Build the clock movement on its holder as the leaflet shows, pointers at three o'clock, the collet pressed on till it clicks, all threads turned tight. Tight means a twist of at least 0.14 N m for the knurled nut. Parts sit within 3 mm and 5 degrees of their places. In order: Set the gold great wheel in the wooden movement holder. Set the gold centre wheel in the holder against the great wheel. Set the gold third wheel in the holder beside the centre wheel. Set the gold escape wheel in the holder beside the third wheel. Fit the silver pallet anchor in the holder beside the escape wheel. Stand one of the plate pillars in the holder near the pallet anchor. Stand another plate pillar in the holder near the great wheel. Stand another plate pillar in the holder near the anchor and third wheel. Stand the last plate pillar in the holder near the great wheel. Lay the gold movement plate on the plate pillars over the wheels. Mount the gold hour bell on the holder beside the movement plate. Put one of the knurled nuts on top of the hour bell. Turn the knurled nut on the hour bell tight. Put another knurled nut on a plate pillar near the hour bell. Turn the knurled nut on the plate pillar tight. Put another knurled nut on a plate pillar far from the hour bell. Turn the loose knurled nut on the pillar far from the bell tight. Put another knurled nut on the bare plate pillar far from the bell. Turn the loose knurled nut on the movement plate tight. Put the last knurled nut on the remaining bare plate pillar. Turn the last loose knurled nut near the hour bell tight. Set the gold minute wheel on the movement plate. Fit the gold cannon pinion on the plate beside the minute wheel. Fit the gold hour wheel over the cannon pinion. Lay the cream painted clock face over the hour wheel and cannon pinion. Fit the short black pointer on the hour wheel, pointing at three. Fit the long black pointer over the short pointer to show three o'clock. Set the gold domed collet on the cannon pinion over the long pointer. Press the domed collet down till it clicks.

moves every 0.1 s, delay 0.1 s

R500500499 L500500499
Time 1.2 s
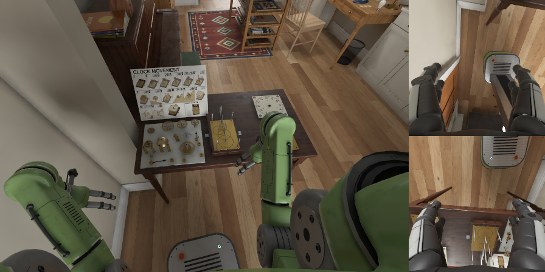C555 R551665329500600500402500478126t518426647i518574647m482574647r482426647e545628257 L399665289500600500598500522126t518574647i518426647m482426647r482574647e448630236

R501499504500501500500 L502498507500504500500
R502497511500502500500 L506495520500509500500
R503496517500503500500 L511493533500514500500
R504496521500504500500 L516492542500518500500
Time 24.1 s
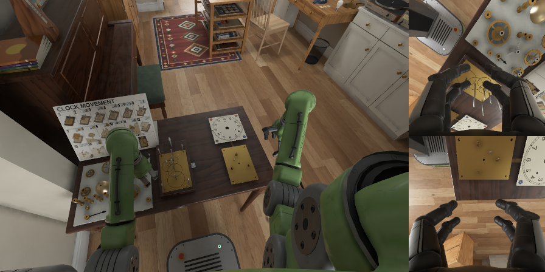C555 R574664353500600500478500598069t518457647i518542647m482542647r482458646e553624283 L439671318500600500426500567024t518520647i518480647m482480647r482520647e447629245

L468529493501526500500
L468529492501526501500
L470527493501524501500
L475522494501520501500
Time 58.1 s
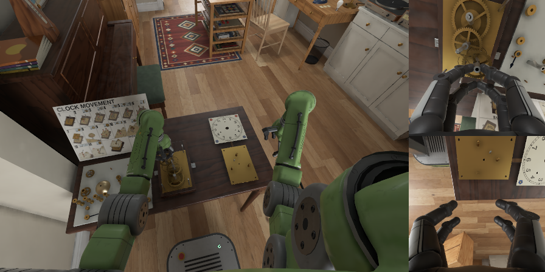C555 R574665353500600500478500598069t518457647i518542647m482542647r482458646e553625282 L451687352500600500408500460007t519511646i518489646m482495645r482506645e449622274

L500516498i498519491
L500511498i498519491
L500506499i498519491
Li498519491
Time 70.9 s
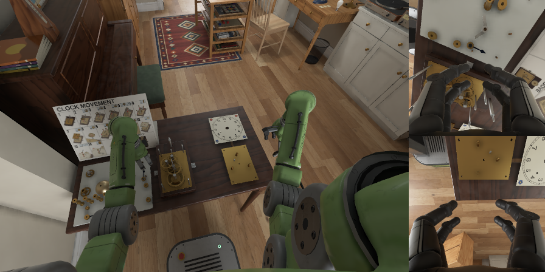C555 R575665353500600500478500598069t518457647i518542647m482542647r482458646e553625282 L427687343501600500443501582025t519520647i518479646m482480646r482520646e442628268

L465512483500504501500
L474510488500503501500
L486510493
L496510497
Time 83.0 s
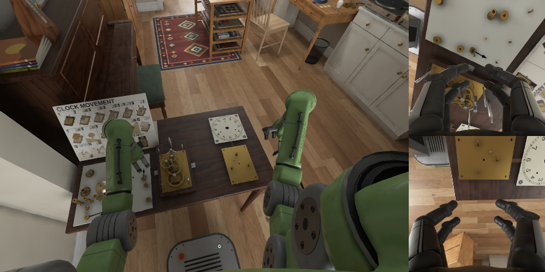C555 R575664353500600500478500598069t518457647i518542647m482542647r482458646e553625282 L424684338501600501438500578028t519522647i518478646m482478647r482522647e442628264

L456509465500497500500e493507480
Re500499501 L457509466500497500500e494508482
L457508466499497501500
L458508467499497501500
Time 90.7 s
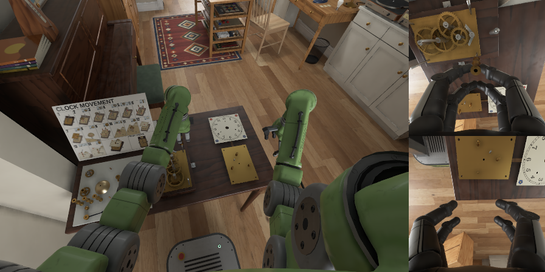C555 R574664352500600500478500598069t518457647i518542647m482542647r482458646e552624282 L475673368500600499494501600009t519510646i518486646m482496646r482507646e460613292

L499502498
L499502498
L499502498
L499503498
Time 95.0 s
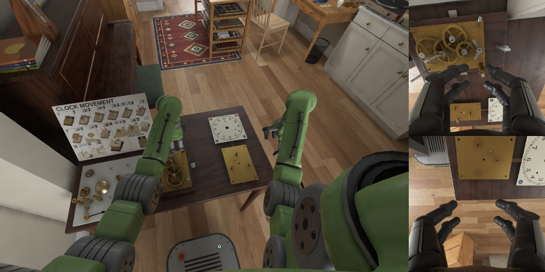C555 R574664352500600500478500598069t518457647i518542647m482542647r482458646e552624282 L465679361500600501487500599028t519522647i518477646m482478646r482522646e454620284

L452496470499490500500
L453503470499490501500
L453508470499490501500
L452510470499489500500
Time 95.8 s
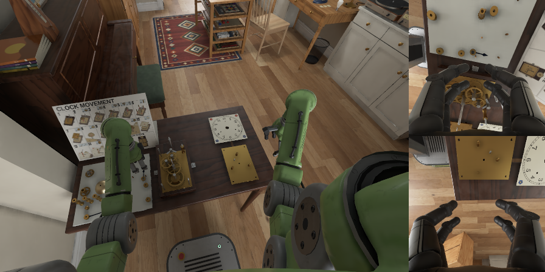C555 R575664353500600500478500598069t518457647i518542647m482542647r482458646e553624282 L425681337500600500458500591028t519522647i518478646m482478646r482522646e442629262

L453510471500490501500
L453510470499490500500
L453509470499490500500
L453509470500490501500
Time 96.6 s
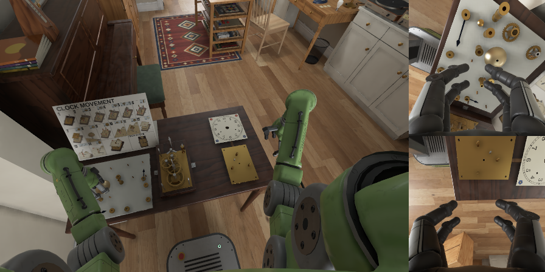C555 R575664353500600500478500598069t518457647i518542647m482542647r482458646e553624282 L385690313501600500434500575028t519522647i518478646m482478646r482522646e434632253

L495510496499499501500
hold
hold
L501500499
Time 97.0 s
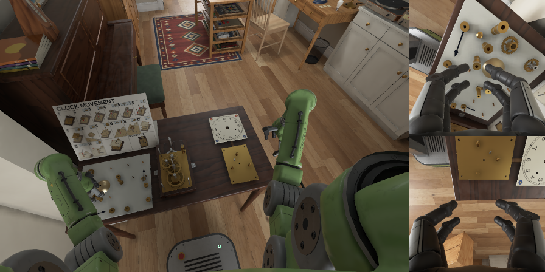C555 R575664353500600500478500598069t518457647i518542647m482542647r482458646e553624282 L381693310500600500432501573028t519522647i518478646m482478646r482522646e432633253

L501500499
hold
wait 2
L501499500
hold
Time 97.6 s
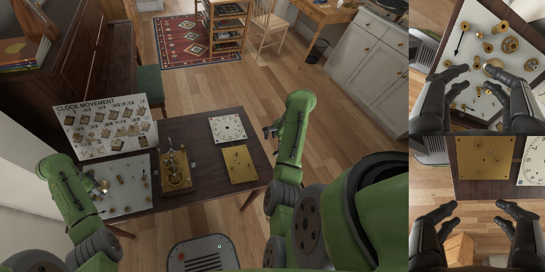C555 R575664353500600500478500598069t518457647i518542647m482542647r482458646e553624282 L381693310500600500432500573028t519522647i518478646m482478646r482522646e432633253

hold
L500500499
hold
L500503500
L501510500
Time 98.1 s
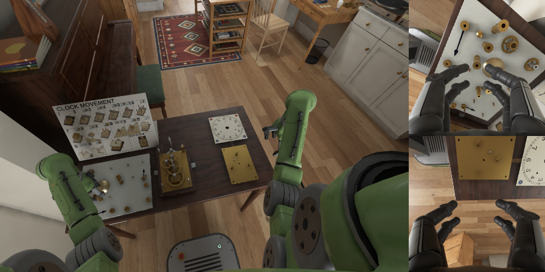C555 R575664353500600500478500598069t518457647i518542647m482542647r482458646e553624282 L381693310500600500432500573028t519522647i518478646m482478646r482522646e432633253

L502515500
L502516499
L500511499
hold
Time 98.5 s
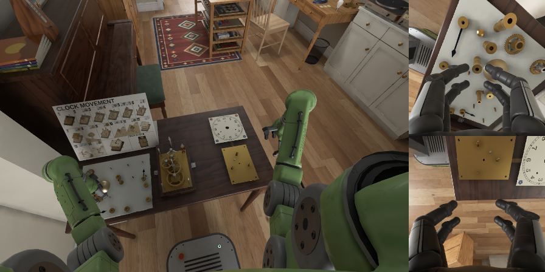C555 R575664353500600500478500598069t518457647i518542647m482542647r482458646e553624282 L382700311500600499432501573028t519522647i518478646m482478646r482522646e432635253

hold
hold
L501499500
hold
hold
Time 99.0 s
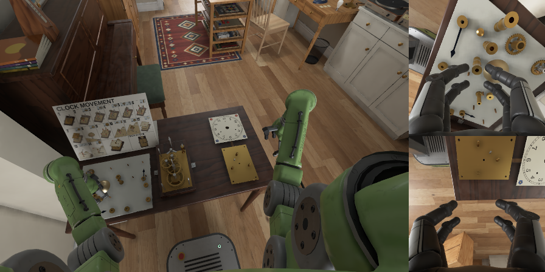C555 R575664353500600500478500598069t518457647i518542647m482542647r482458646e553624282 L382700311500600500432500573028t519522647i518478646m482478646r482522646e433635253

hold
Lt500495500i500504500m500505500r500496500
hold
Lt500495500i500504500m500505500r500496500
Lt500495500i500504500m500505500r500496500
Lt500495500i500504500m500505500r500496500
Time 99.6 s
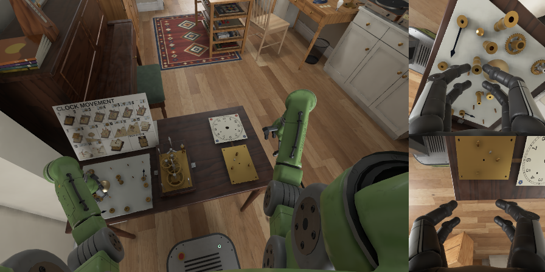C555 R575664353500600500478500598069t518457647i518542647m482542647r482458646e553624282 L382700311500600500432500573019t519517647i518482646m482483646r482518646e433635253

Lt500495500i500504500m500505500r500496500
Lt500495500i500504500m500505500r500496500
Lt500500499i500499500m500505500r500496500
Lt500501499m500505500r500496500
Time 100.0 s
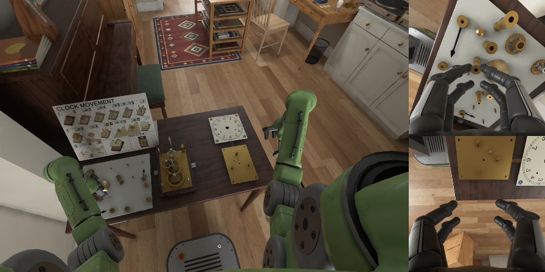C555 R575664353500600500478500598069t518457647i518542647m482542647r482458646e553624282 L382700311500600500432500573012t519512647i518484647m482488647r482514646e433635253

Lm500505500r500496500
Lm500505500r500496500
Lr500495500
Lr500495500
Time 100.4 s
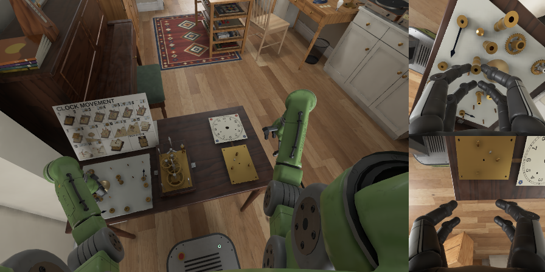C555 R575664353500600500478500598069t518457647i518542647m482542647r482458646e553624282 L382700311500600500432500573014t519513646i518483646m482494647r482509646e433635253

Lt500497499i500505499m500505498r500496498
Lt500492497i500512496m500513493r500489494
Lt500487495i500519492m500520489r500482490
L500494499t500487494i500519492m500521489r500481490
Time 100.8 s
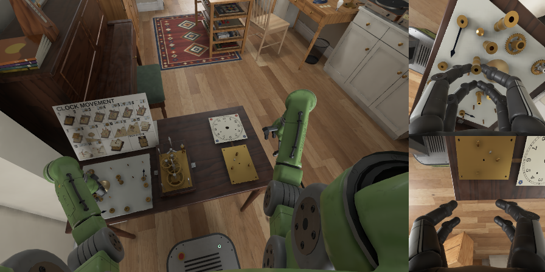C555 R575664353500600500478500598069t518457647i518542647m482542647r482458646e553624282 L382700311500600500432500573010t519511646i518486646m482496646r482507646e433635253

L500485499
L501477499
L501474499
L509477500
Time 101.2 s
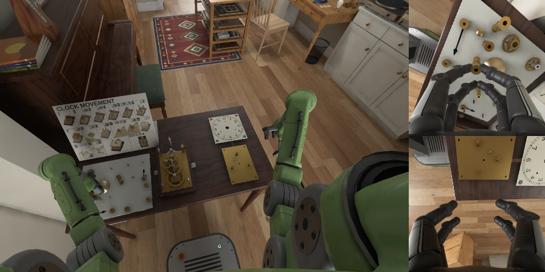C555 R575664353500600500478500598069t518457647i518542647m482542647r482458646e553624282 L382693311500600500432500573009t519511646i518486646m482496646r482507646e433634252

L523482503
L536487505
L545487506
L550486506
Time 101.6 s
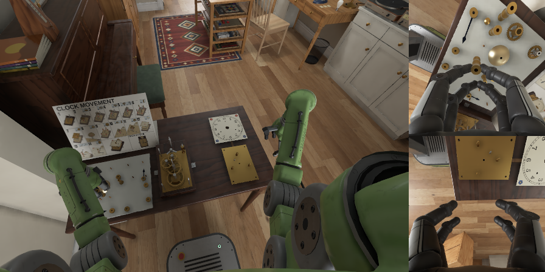C555 R575664353500600500478500598069t518457647i518542647m482542647r482458646e553624282 L393686313499600500432500573009t519511646i518486646m482496646r482507646e437632250

L551485507
L551485507
L551486507
L551486507
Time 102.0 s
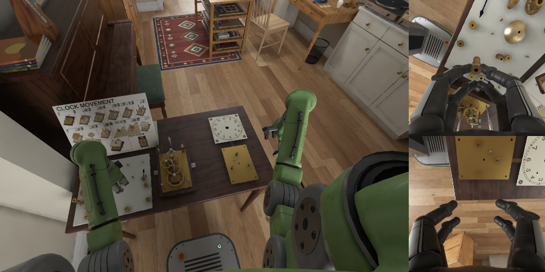C555 R574664353500600500478500598069t518457647i518542647m482542647r482458646e553624282 L415679316499600500432499573009t519511646i518486646m482496646r482507646e443629246

L550485507
L551485508
L551486507
L551488507
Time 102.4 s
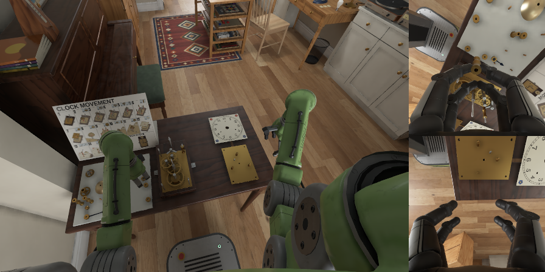C555 R574664353500600500478500598069t518457647i518542647m482542647r482458646e553624282 L437673320499600500432499573009t519511646i518486646m482496646r482507646e447626244

L551490507
L552493507
L553496507
L553498508
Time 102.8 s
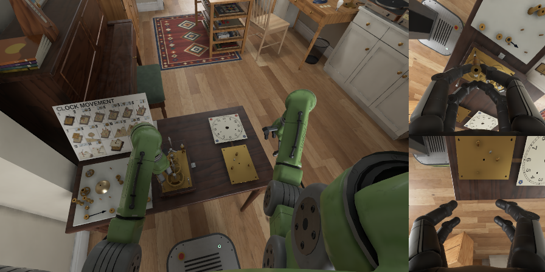C555 R574664353500600500478500598069t518457647i518542647m482542647r482458646e553624282 L459670323499600500432499573009t519511646i518486646m482496646r482507646e449622247

L552499508
L546498506
L537498504
L524502502
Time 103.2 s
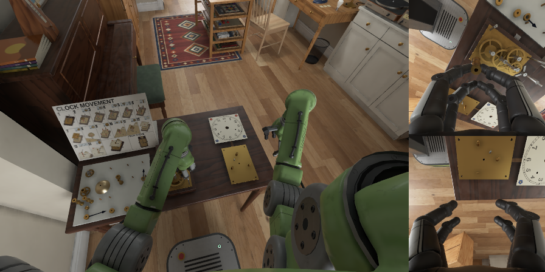C555 R574664353500600500478500598069t518457647i518542647m482542647r482458646e552624282 L480669326499600500432500573009t519511646i518486646m482496646r482507646e454620254

L510509500
L501510499
L498505499
hold
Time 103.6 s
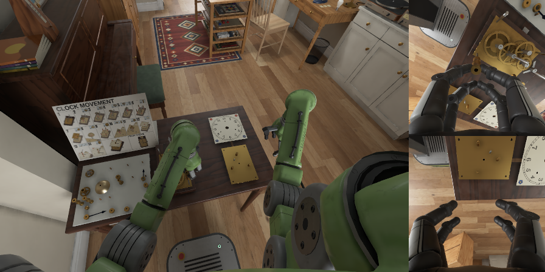C555 R574664353500600500478500598069t518457647i518542647m482542647r482458646e552624282 L484672327499600500432500573009t519511646i518486646m482496646r482507646e456620256

L500499499
hold
hold
L499499501500500499500
L499500501
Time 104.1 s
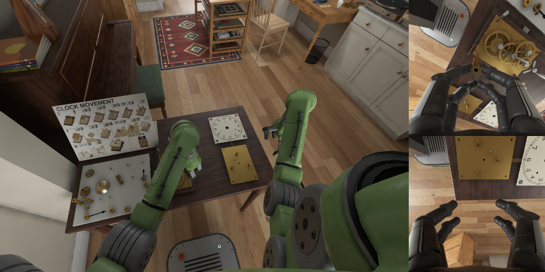C555 R574664353500600500478500598069t518457647i518542647m482542647r482458646e552624282 L484672327500600500432500573009t519511646i518486646m482496646r482507646e456620256

L499503500
L499504499
L499503499
L499502499500500500500
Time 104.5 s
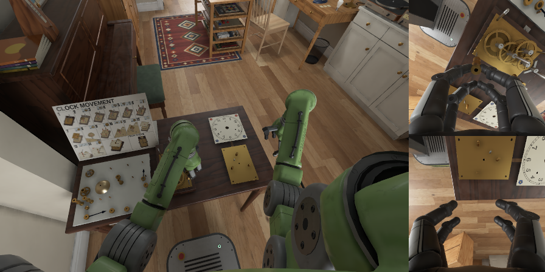C555 R574664353500600500478500598069t518457647i518542647m482542647r482458646e553624282 L484674327501600499432501573009t519511646i518486646m482496646r482507646e456621256

L499502499
L499502498
hold
hold
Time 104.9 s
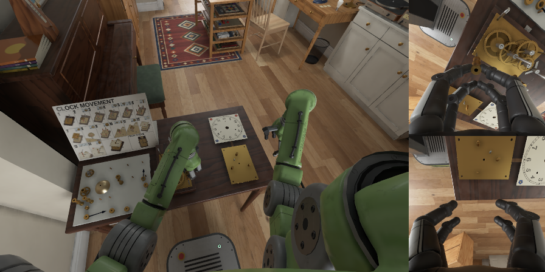C555 R574664353500600500478500598069t518457647i518542647m482542647r482458646e552624282 L484675327501600499432501573009t519511646i518486646m482496646r482507646e456621256

hold
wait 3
L499500498
hold
hold
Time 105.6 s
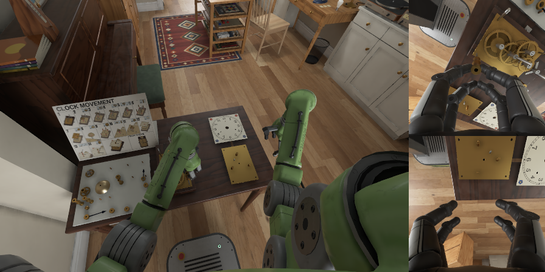C555 R574664353500600500478500598069t518457647i518542647m482542647r482458646e552624282 L484675327501600499432501573009t519511646i518486646m482496646r482507646e456621256

hold
L499502499
L499505499
L499511499
L500515499
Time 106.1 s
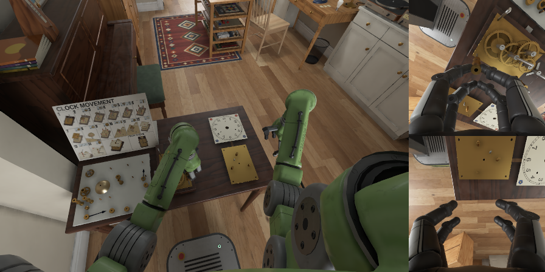C555 R574664353500600500478500598069t518457647i518542647m482542647r482458646e552624282 L484676327500600499432501573009t519511646i518486646m482496646r482507646e456622256

L500518499
L499518499
L499518499
L499518498
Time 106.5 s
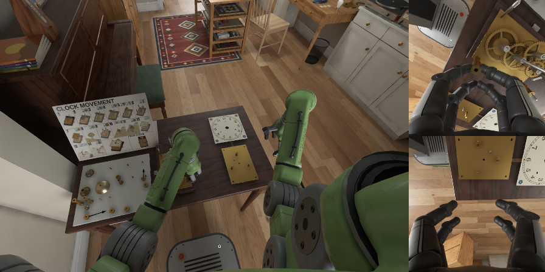C555 R574664353500600500478500598069t518457647i518542647m482542647r482458646e552624282 L484684327500600499432501573009t519511646i518486646m482496646r482507646e456625256

L500518498
L499517499
L499512499
L499506498
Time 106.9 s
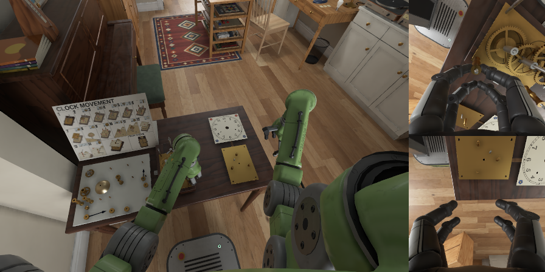C555 R574664353500600500478500598069t518457647i518542647m482542647r482458646e552624282 L484692327500600499432501573009t519511646i518486646m482496646r482507646e456628256

hold
hold
L499500499
hold
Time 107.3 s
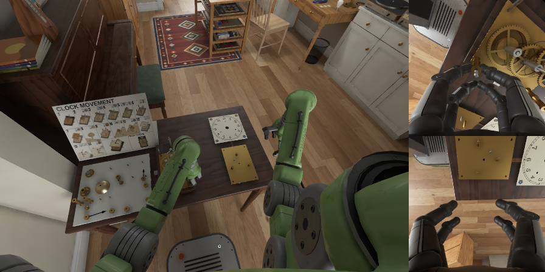C555 R574664353500600500478500598069t518457647i518542647m482542647r482458646e552624282 L484694327501600499432501573008t519511646i518486646m482496646r482507646e456628255

Lt500491496i500514494m500515492r500486493
Lt500497499i500505499m500505498r500495498
L499499498t500501500i500499500m500499500r500501500
Lt500501500i500499500m500499500r500501500
Lt500501500i500498500m500498500r500501500
L500499499t500502500i500498500r500502500
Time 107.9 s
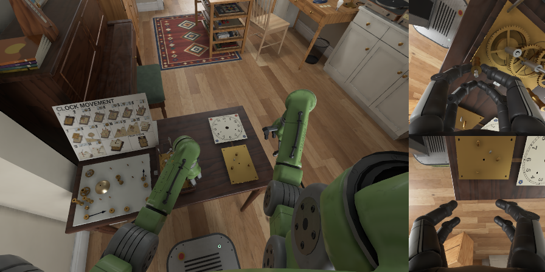C555 R574664353500600500478500598069t518457647i518542647m482542647r482458646e552624282 L484694327500600499432501573012t519513646i518485646m482494647r482509646e456628255

L500497499t500506500i500495500m500493500r500507500
L500487499t500510500i500491500m500485500r500512500
L499476499t500507500i500494500m500486500
L499468500t500503500i500498500r500507500
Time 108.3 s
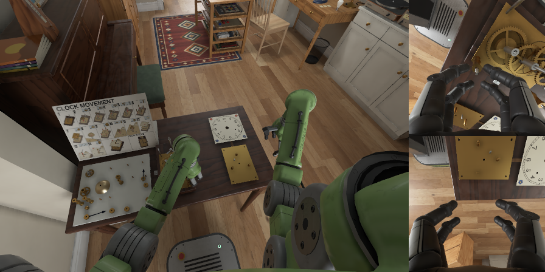C555 R574664353500600500478500598069t518457647i518542647m482542647r482458646e553624282 L484690327501600499432501573027t519521646i518478646m482485647r482517646e456627255

L497469499i500501500
L482481496
L465495493500500501500
L452501491
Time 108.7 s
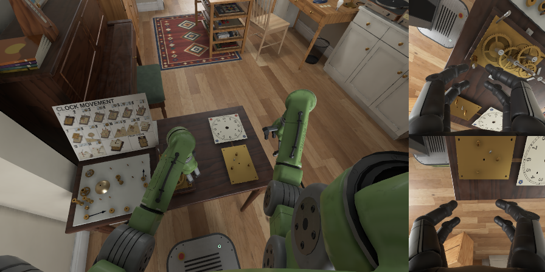C555 R574664353500600500478500598069t518457647i518542647m482542647r482458646e552624282 L479680326501600500432501573029t519522646i518478646m482478647r482522646e454624254

L445502490
L443502489
L443501489
L443502490
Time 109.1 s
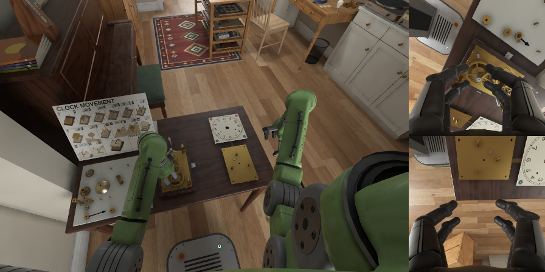C555 R575664353500600500478500598069t518457647i518542647m482542647r482458646e553624282 L456681322501600500432501573028t519522646i518478646m482478647r482522646e450625247

L443503490
L443505489
L443506489
L444507490
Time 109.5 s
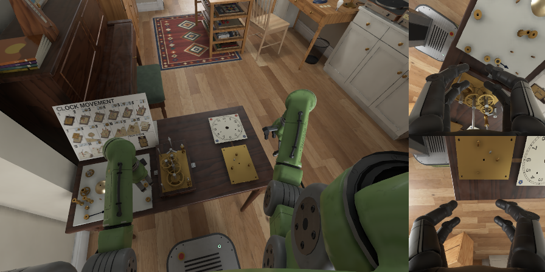C555 R574664353500600500478500598069t518457647i518542647m482542647r482458646e553624282 L431683318501600500432501573028t519522646i518478646m482478647r482522646e447627243

L444507490
L443507490
L443507490
L444507490
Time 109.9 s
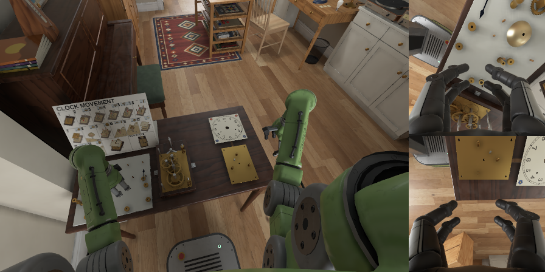C555 R575664353500600500478500598069t518457647i518542647m482542647r482458646e553624282 L407686314501600500432501573028t519522646i518478646m482478647r482522646e443629245

L444507490
L443507490
L445507490
L454505492
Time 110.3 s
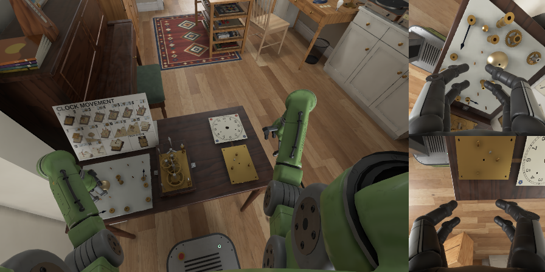C555 R575664353500600500478500598069t518457647i518542647m482542647r482458646e553624282 L383689310501600500432501573028t519522646i518478646m482478647r482522646e435630251

L465504494
L481507496
L494509499
L500506500
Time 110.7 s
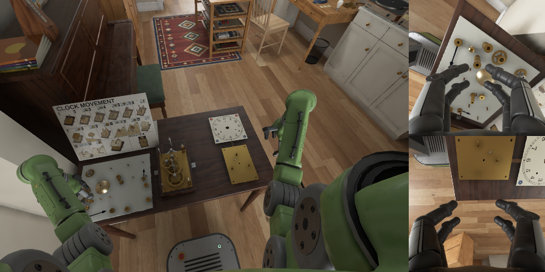C555 R575664353500600500478500598069t518457647i518542647m482542647r482458646e553624282 L371692307501600500432501573028t519522646i518478646m482478647r482522646e427629255

hold
L501500499
hold
L500501500
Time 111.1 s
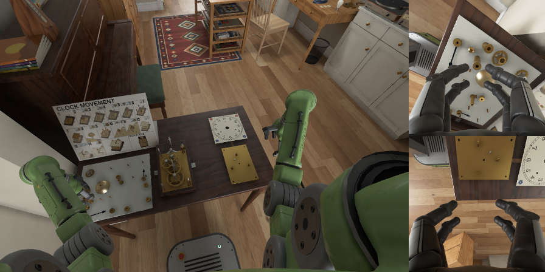C555 R575664353500600500478500598069t518457647i518542647m482542647r482458646e553624282 L371693308500600500432500573028t519522646i518478646m482478647r482522646e427630255

L502506501
L503512501
L503515500
L501514500
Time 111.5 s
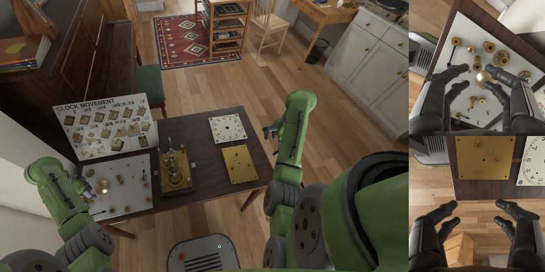C555 R575664353500600500478500598069t518457647i518542647m482542647r482458646e553624282 L372697308500600500432500573028t519522646i518478646m482478647r482522646e427631255

hold
L500502499
hold
hold
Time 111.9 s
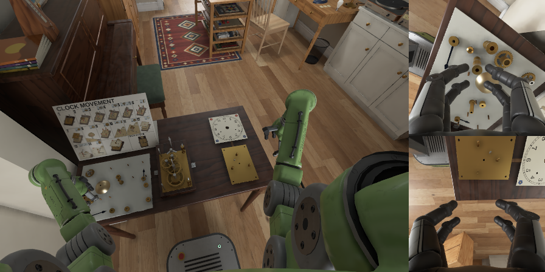C555 R575664353500600500478500598069t518457647i518542647m482542647r482458646e553624282 L372700308500600500432500573028t519522646i518478646m482478647r482522646e427632255

hold
hold
L501499500
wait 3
L500499499
L499499499
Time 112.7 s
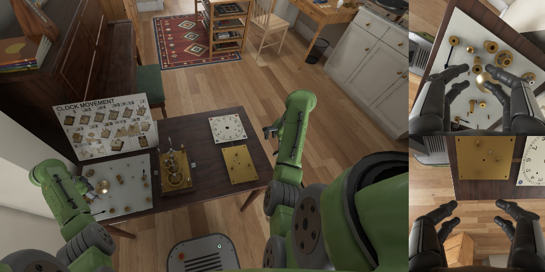C555 R575664353500600500478500598069t518457647i518542647m482542647r482458646e553624282 L372700309500600500432500573028t519522646i518478646m482478647r482522646e427632255

hold
L500499499
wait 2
Lt500498500i500502500m500503500r500497500
Lt500496500i500504500m500506500r500495500
Lt500496500i500504500
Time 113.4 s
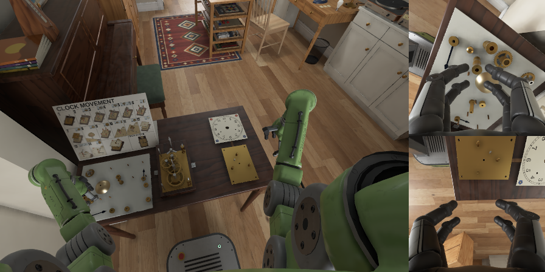C555 R575664353500600500478500598069t518457647i518542647m482542647r482458646e553624282 L372700308500600500432500573027t519522646i518478646m482479647r482521646e427632255

Lt500496500i500504500m500506500r500495500
Lt500496500i500504500m500506500r500495500
Lt500496500i500504500m500506500r500495500
Lt500496500i500504500m500506500r500495500
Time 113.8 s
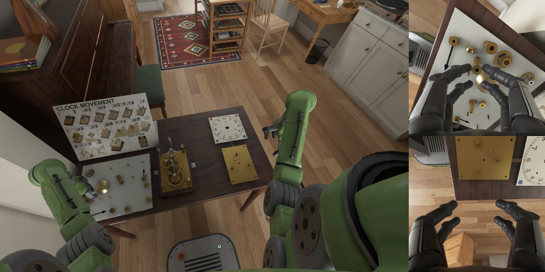C555 R575664353500600500478500598069t518457647i518542647m482542647r482458646e553624282 L372700308500600500432500573017t519516646i518483646m482486647r482515647e427632255

Lt500496500i500504500m500506499r500495500
Lt500501500i500499500m500506500r500495500
Lt500501500r500495500
Lm500503500r500495500
